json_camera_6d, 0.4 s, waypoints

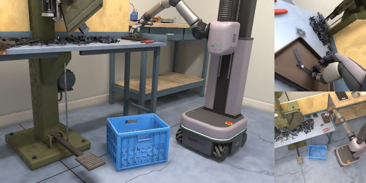R -26 -431 1924, -18 95 27, -85 -2 -52, 17, tips 13 24 105, 20 54 105, 5 54 105, -9 34 55. Camera 903, 4 -96 -28
{"arm": {"position": [-0.026, -0.431, 1.924], "rotation": [0.492, 0.326, -0.808, -0.851, -0.016, -0.524], "gripper": 0.017, "thumb": [0.013, 0.024, 0.105], "index": [0.020, 0.054, 0.105], "middle": [0.005, 0.054, 0.105], "ring": [-0.009, 0.034, 0.055]}}

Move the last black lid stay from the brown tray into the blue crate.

{"arm": {"position": [-0.026, -0.431, 1.924], "rotation": [0.491, 0.326, -0.808, -0.851, -0.016, -0.524], "gripper": 0.001, "thumb": [0.013, 0.033, 0.105], "index": [0.020, 0.045, 0.106], "middle": [0.005, 0.045, 0.106], "ring": [-0.009, 0.034, 0.056]}}
